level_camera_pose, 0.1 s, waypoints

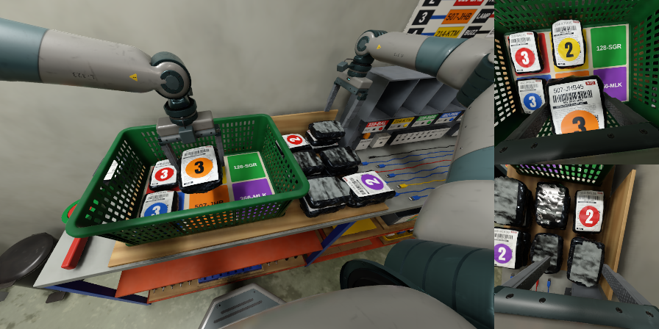R 387 372 651, -7 100 -2, -19 1 98, 128. L -143 370 352, 3 100 1, 97 -4 24, 120. Base. Head -18 46. Camera 595, 0 72 69, 100 0 0
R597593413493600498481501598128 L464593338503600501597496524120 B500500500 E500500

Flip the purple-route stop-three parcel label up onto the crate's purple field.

R599598415500600500481500598128 L463609338500600500598500520110 E501500
